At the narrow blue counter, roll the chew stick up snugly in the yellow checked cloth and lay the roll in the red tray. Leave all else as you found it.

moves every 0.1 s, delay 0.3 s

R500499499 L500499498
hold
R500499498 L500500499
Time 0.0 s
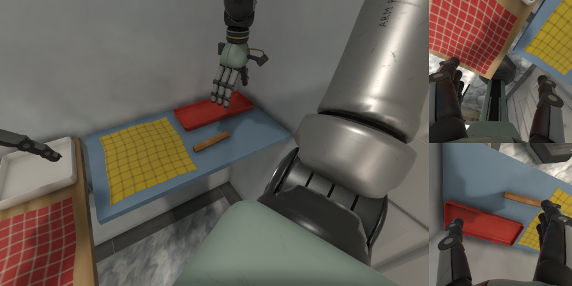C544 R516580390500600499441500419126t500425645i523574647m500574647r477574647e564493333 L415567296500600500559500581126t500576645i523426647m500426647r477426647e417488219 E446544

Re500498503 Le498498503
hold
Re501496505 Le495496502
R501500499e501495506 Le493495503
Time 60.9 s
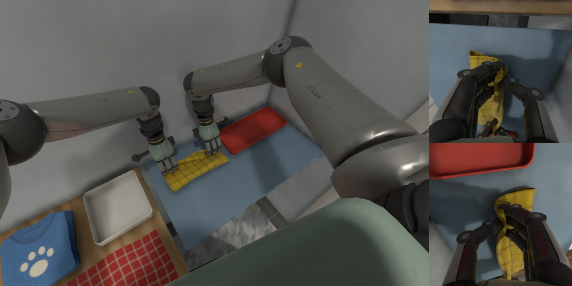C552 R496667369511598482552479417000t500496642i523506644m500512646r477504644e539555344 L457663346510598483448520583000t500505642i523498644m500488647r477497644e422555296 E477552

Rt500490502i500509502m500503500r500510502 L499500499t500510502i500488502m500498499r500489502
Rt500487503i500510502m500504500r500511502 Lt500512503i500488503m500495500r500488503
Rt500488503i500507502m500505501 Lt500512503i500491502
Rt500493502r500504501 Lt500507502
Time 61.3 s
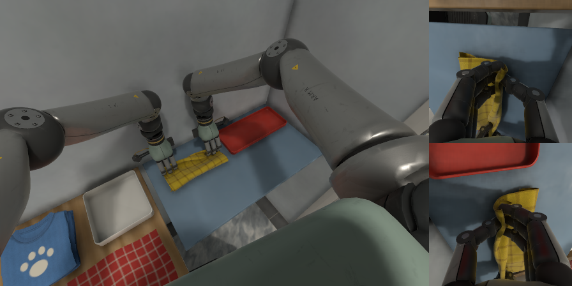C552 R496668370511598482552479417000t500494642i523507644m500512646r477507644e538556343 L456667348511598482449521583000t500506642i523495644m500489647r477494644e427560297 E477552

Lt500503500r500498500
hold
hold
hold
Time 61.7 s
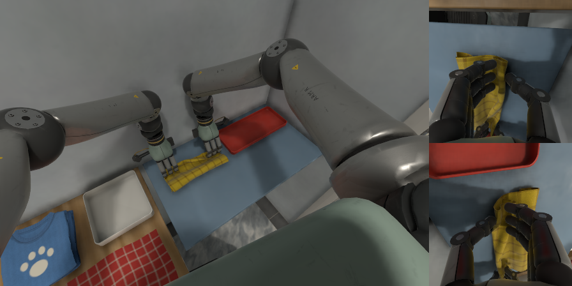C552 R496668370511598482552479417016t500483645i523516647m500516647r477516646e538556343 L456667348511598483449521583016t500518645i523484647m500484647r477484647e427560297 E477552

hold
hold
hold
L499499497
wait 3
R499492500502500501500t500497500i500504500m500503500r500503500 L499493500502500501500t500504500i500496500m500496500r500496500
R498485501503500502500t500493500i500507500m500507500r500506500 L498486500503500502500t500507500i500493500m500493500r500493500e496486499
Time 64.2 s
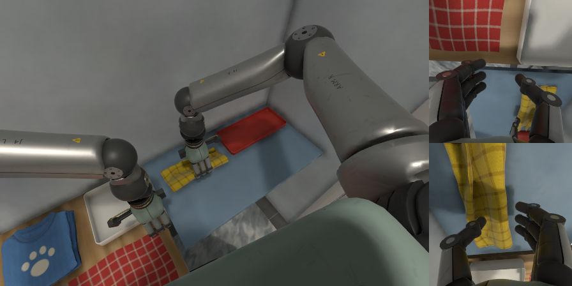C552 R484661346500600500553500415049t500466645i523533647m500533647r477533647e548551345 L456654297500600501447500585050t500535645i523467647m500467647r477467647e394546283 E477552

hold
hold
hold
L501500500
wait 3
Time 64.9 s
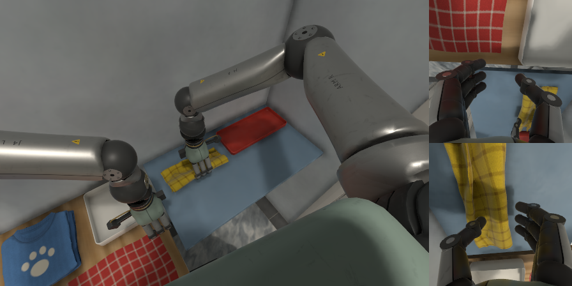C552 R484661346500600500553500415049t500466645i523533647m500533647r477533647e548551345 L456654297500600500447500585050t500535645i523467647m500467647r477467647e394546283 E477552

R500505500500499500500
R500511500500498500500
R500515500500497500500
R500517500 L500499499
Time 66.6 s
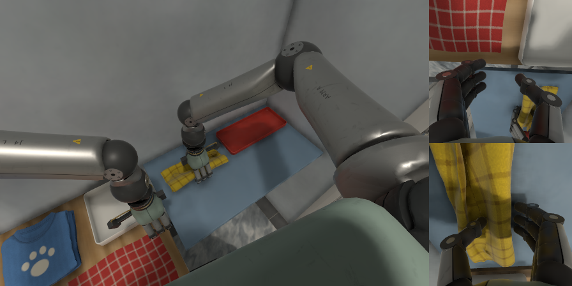C552 R484672347500600500555500417044t500468645i523530647m500530647r477530647e545558345 L456654297500600500447500585050t500535645i523467647m500467647r477467647e394546283 E477552

Rt500504500i500495500m500495500r500495500
Rt500504500i500495500m500495500r500495500
Rt500504500i500495500m500495500r500495500
Rt500504500i500495500m500495500r500495500
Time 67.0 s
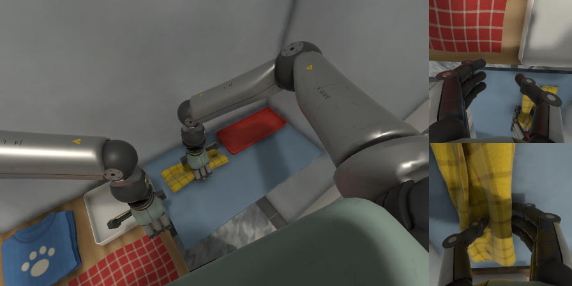C552 R484672347500600501556501417035t500472645i523526647m500525647r477524647e545558345 L456654297500600500447500585050t500535645i523467647m500467647r477467647e394546283 E477552

Rt500504500i500495500m500495500r500495500
Rt500504500i500495500m500495500r500495500
Ri500495500m500495500r500495500
Rt500499501i500495500m500494500r500494500
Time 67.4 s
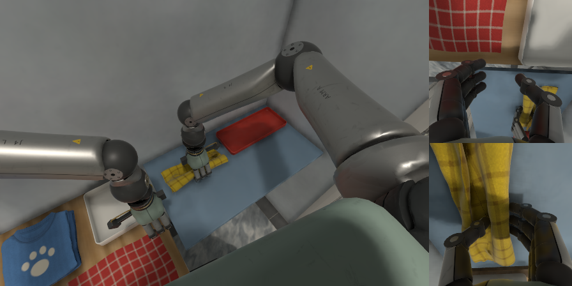C552 R484672347500600501556501417027t500475644i523520647m500520647r477519647e545558345 L456654297500600500447500585050t500535645i523467647m500467647r477467647e394546283 E477552

Ri500494499r500494499
Ri500494499m500493499r500493499
R501503499500500499500i500494499m500493499r500493499
Rm500493499
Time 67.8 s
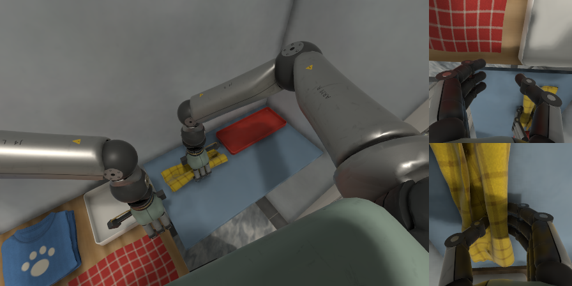C552 R484672347500600500556500417024t500474645i523517647m500516647r477515647e545558345 L456654297500600500447500585050t500535645i523467647m500467647r477467647e394546283 E477552

Ri500494499m500493499r500493499
Rt500502499m500493499r500493499
Ri500494499m500493499r500493499
Rt500502499i500494500m500492499r500492499
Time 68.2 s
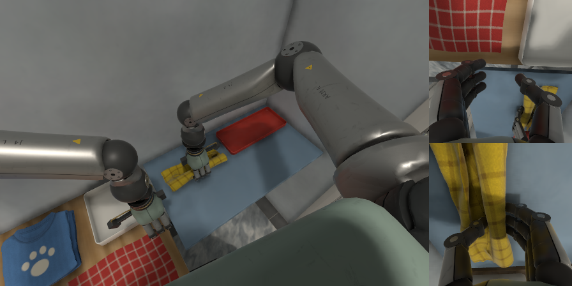C552 R484672347500600501556501417023t500472646i523514647m500513648r477512648e545558345 L456654297500600500447500585050t500535645i523467647m500467647r477467647e394546283 E477552

Rt500502500i500494500m500492499r500492499
Rt500501500i500493500m500492499r500492499
Ri500492499m500492499r500492499
Rt500502499i500492499m500492499
Ri500496498m500496498r500496498
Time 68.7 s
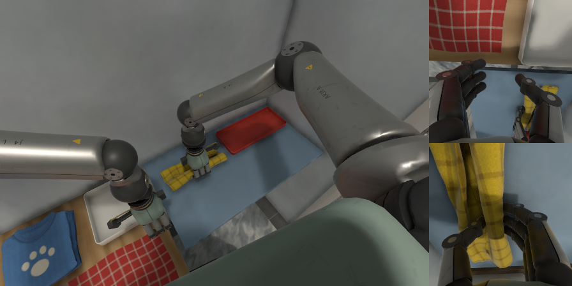C552 R484672347500600500556500417023t500468646i523510648m500509648r477508648e545558345 L456654297500600500447500585050t500535645i523467647m500467647r477467647e394546284 E477552

Rt500511498i500494497m500494497r500494497
Rt500519495i500492495m500492495r500492495
Rt500523494i500490495m500489495r500489495
hold
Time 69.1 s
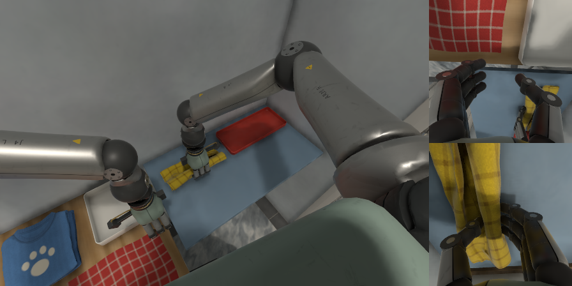C552 R484672347500600500556500417023t500464646i523506648m500505648r477504648e545558345 L456654297500600500447500585050t500535645i523467647m500467647r477467647e394546284 E477552

hold
R501501498
R501498498
R501493499
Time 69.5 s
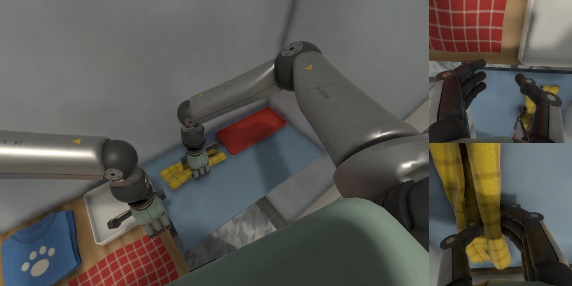C552 R484672347500600501556501417021t500466645i523506647m500505647r477504647e545558345 L456654297500600500447500585050t500535645i523467647m500467647r477467647e394546283 E477552

R500487499
R500485499
R501487499
R501492499e499494500
R500496499e496495500
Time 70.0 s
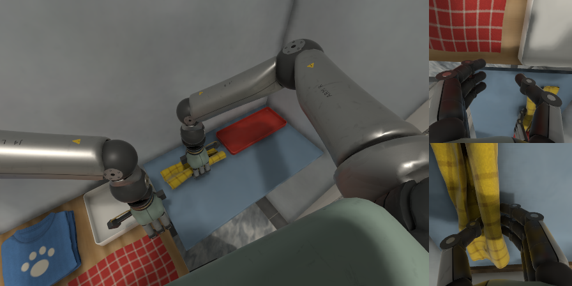C552 R484669347500600500556500417021t500466645i523506647m500505647r477504647e546556345 L456654297500600500447500585050t500535645i523467647m500467647r477467647e394546283 E477552

hold
hold
hold
hold
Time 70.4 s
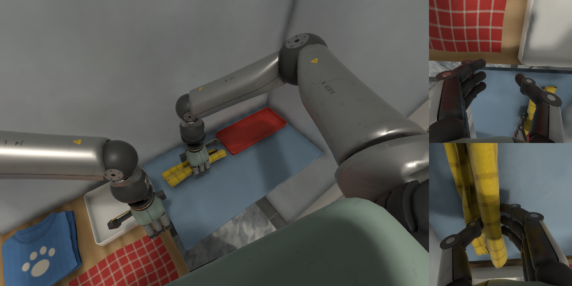C552 R484667347501600500556500417021t500466645i523506647m500505647r477504647e546554345 L456655297500600500447500585050t500535645i523467647m500467647r477467647e394546283 E477552

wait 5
R503489501
R507477504
R510464507
R514457510
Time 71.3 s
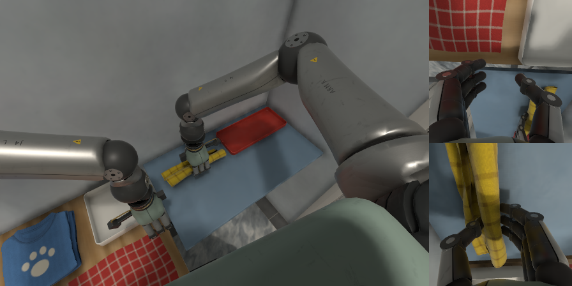C552 R484666347501600500556500417021t500466645i523506647m500505647r477504647e546553345 L456655297500600500447500585050t500535645i523467647m500467647r477467647e394546283 E477552

R518458513
R522464516
R527474520
R531482525
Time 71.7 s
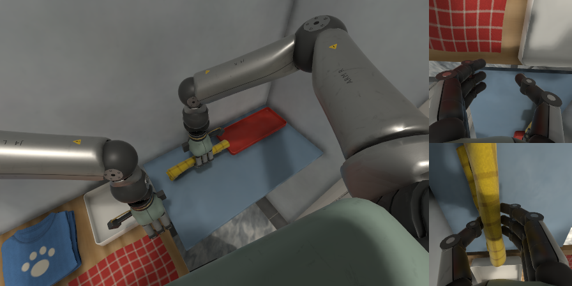C552 R488653350501600501556500417021t500466645i523506647m500505647r477504647e553545345 L456655297500600500447500585050t500535645i523467647m500467647r477467647e394546283 E477552

R536490529e527491495
R539495530500499500500
R540497531
R540498530
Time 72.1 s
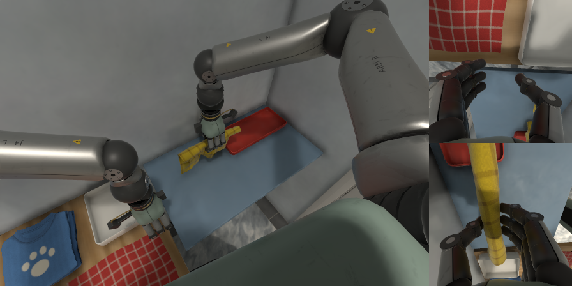C552 R500641359501600501556500417021t500466645i523506647m500505647r477504647e565538343 L456655297500600500447500585050t500535645i523467647m500467647r477467647e394546283 E477552

R541498531
R540497532
R540498531
R540498530e506499498
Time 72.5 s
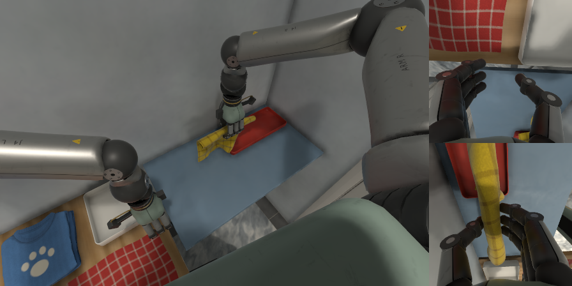C552 R516640373500600500556500417021t500466645i523506647m500505647r477504647e576537341 L456654297500600500447500585050t500535645i523467647m500467647r477467647e394546283 E477552

R539498530
R537497530
R531497524e502511501
R523498517e499510502
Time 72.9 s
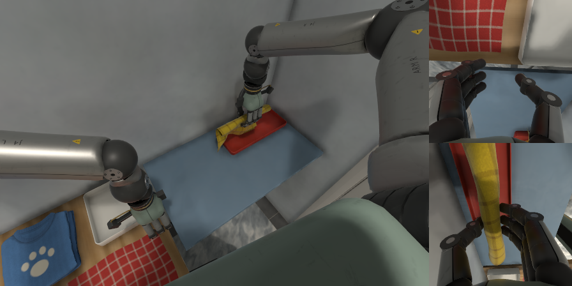C552 R534639387501600500556499417021t500466645i523506647m500505647r477504647e582537339 L456654297500600500447500585050t500535645i523467647m500467647r477467647e394546283 E477552

R512499507
R503498501501499500500
R499498498
hold
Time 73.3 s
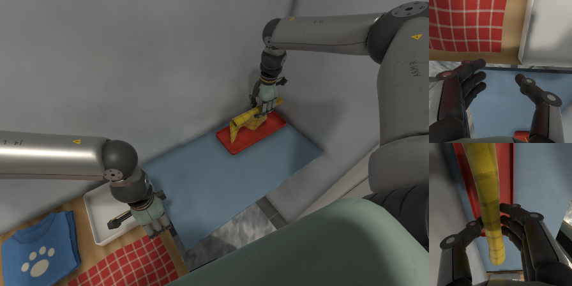C552 R547639398500600500556499417021t500466645i523506647m500505647r477504647e583540339 L456654297500600500447500585050t500535645i523467647m500467647r477467647e393546283 E477552

hold
hold
hold
R499499498
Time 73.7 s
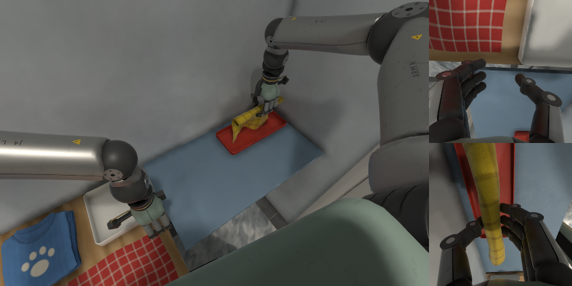C552 R548639399500600500557500418021t500466645i523506647m500505647r477504647e584540339 L456654297500600500447500585050t500535645i523467647m500467647r477467647e394546283 E477552

hold
R499498498
R499498498
hold
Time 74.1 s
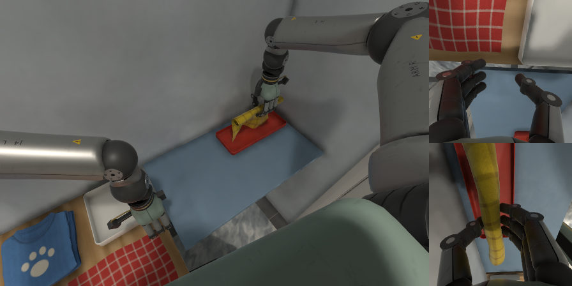C552 R548639399500600500557500418021t500466645i523506647m500505647r477504647e584540338 L456654297500600500447500585050t500535645i523467647m500467647r477467647e393546283 E477552

hold
hold
hold
hold
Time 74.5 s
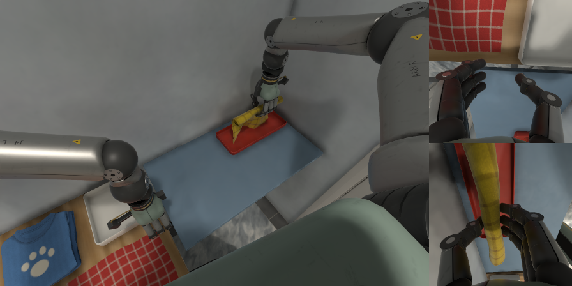C552 R548639399500600500557500418021t500466645i523506647m500505647r477504647e584540338 L456654297500600500447500585050t500535645i523467647m500467647r477467647e394546283 E477552

hold
hold
hold
R497504502
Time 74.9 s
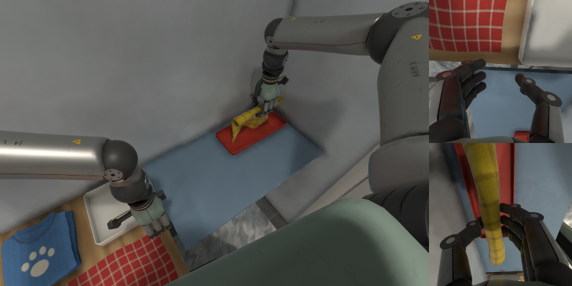C552 R548639399500600500557500418021t500466645i523506647m500505647r477504647e584540338 L456654297500600500447500585050t500535645i523467647m500467647r477467647e394546283 E477552

R495510506
R492518510
R490522512
R489525513e473524510
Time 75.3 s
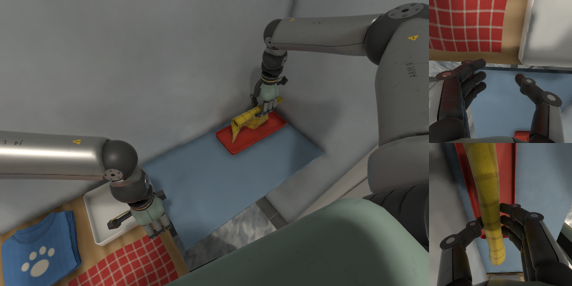C552 R547640400500600500557500418021t500466645i523506647m500505647r477504647e583540339 L456654297500600500447500585050t500535645i523467647m500467647r477467647e393546283 E477552

R492524510e476525507
R500520498
R508517487
R513515480
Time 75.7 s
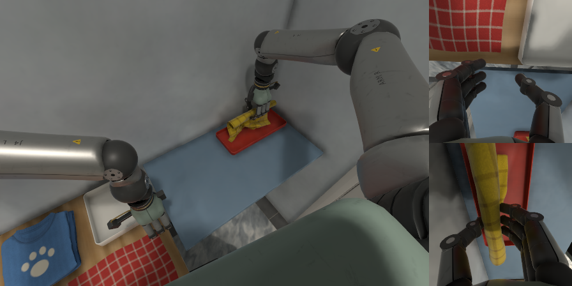C552 R543651406500600500557500418021t500466645i523506647m500505647r477504647e574547342 L456654297500600500447500585050t500535645i523467647m500467647r477467647e394546283 E477552

R514515478
R510514484
R504513493
R495512505
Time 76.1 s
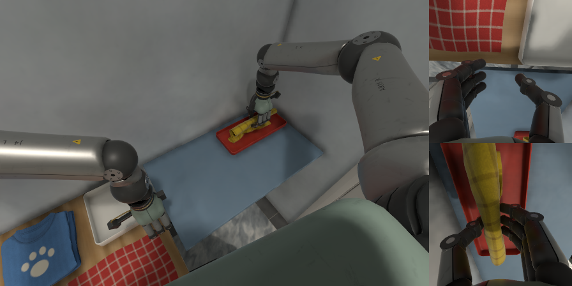C552 R547659401500600500557500418021t500466645i523506647m500505647r477504647e577552342 L456654297500600500447500585050t500535645i523467647m500467647r477467647e394546283 E477552

R488512514
R486510517
R489509514
R492506509
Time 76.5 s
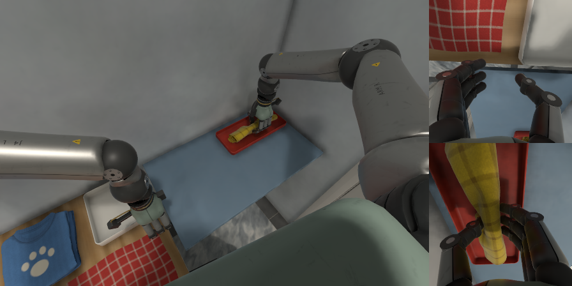C552 R547665400500600500557500418021t500466645i523506647m500505647r477504647e579555341 L456654297500600500447500585050t500535645i523467647m500467647r477467647e393546283 E477552

R495504505t500521495m500490495r500490495
R498502502t500517496i500498497m500497497r500498497
Rt500510498i500511499m500511499r500512499
Rt500505500i500518500m500517499r500517499
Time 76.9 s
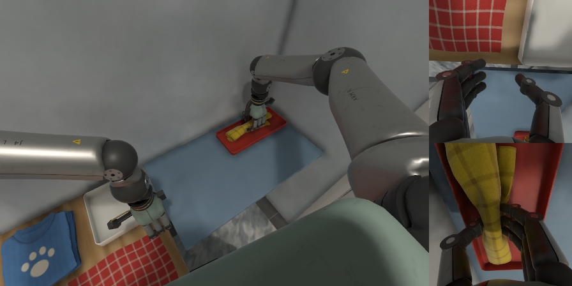C552 R543669406500600500557500418021t500466645i523506647m500505647r477504647e568560343 L456654297500600500447500585050t500535645i523467647m500467647r477467647e394546283 E477552

Ri500519500m500520500r500520500
Ri500515500m500517500r500518500
Ri500507500m500509500r500510500
R499498498m500502500r500503500
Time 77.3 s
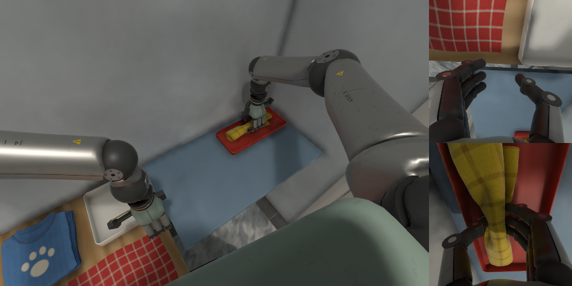C552 R543670407500600500557500418026t500472644i523518646m500516646r477515646e566562344 L456654297500600500447500585050t500535645i523467647m500467647r477467647e394546283 E477552

hold
hold
Ri500499500
hold
hold
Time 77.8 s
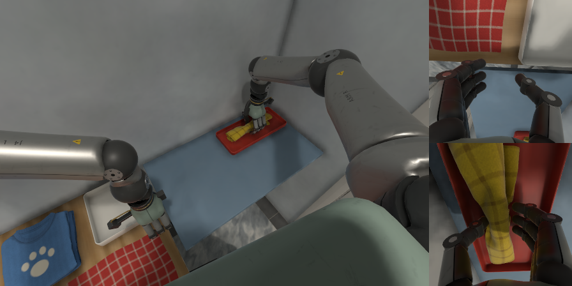C552 R543670407500600500557500418038t500471645i523528646m500527646r477527646e566561344 L456654297500600500447500585050t500535645i523467647m500467647r477467647e394546283 E477552

hold
R500498498
hold
R501498498
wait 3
R499491498t500496500i500504500m500504500r500503500
R499483498t500494500i500506500m500506500r500506500
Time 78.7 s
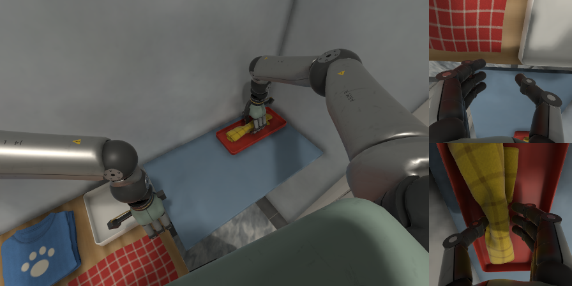C552 R543670407500600500557500418038t500471645i523527646m500527646r477527646e566561343 L456654297500600500447500585050t500535645i523467647m500467647r477467647e394546283 E477552

R500473497
R501466495
R504461491
R507459487
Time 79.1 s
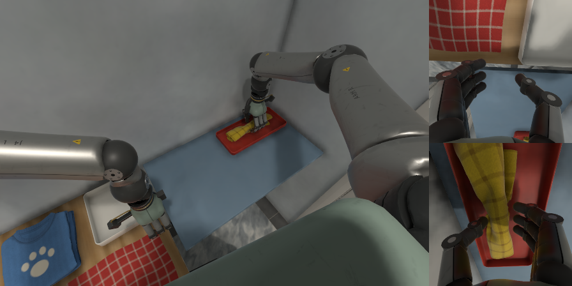C552 R543665406500600500557500418045t500468645i523531646m500531646r477531646e567559343 L456654297500600500447500585050t500535645i523467647m500467647r477467647e394546283 E477552

R509456484
R510457482
R508465485
R506475489
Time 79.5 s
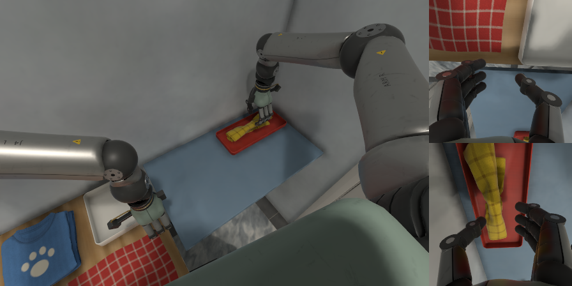C552 R545648403500600501557501418049t500466645i523533646m500533646r477533646e577549342 L456654297500600500447500585050t500535645i523467647m500467647r477467647e394546283 E477552

R502486494
hold
R499499498
R500499498
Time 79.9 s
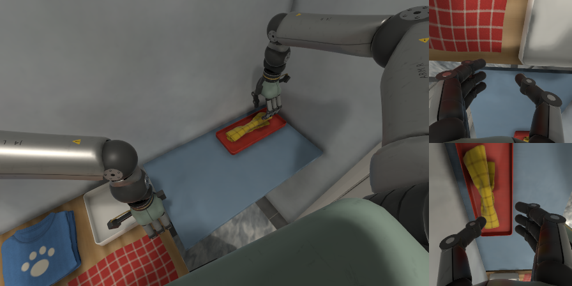C552 R549635398500600501557501418049t500466645i523533646m500533646r477533646e586541338 L456654297500600500447500585050t500535645i523467647m500467647r477467647e393546283 E477552

hold
hold
hold
hold
hold
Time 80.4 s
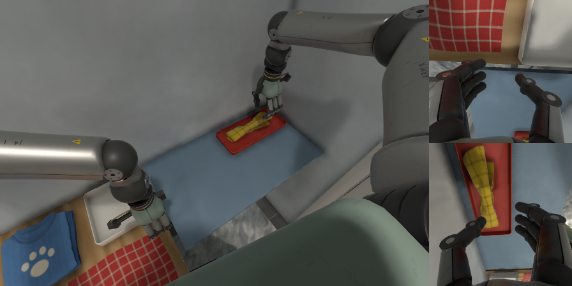C552 R549635398500600500557500418049t500466645i523533646m500533646r477533646e587540337 L456654297500600500447500585050t500535645i523467647m500467647r477467647e393546283 E477552

hold
hold
hold
hold
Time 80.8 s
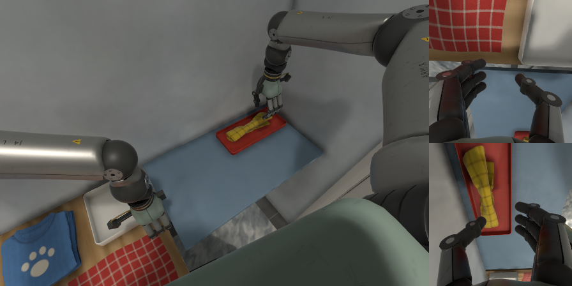C552 R549635398500600500557500418049t500466645i523533646m500533646r477533646e587540337 L456654297500600500447500585050t500535645i523467647m500467647r477467647e393546283 E477552

hold
hold
hold
hold
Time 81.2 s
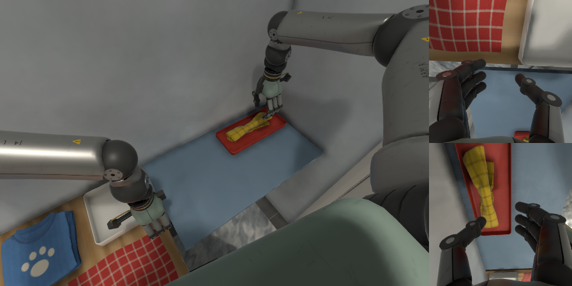C552 R549635398500600500557500418049t500466645i523533646m500533646r477533646e587540338 L456654297500600500447500585050t500535645i523467647m500467647r477467647e393546283 E477552

done
